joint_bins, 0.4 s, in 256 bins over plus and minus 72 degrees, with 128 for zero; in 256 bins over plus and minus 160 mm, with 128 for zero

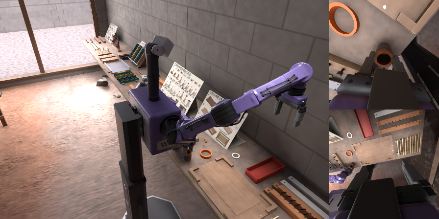R joints 159 42 26 60 79 138 124, 486 -472 557, 0 0 -100, 0 -100 0, 94. L joints 50 18 91 119 -88 -121 71, 268 -25 80, 0 0 -100, -92 -38 0, 50. Torso joints 811. Base. Camera -355 -1025 1131, 35 77 -52, 91 -42 -1

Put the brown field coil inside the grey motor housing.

128 128 128 128 128 128 128 255 142 143 142 138 153 120 125 109 128 128 128 128
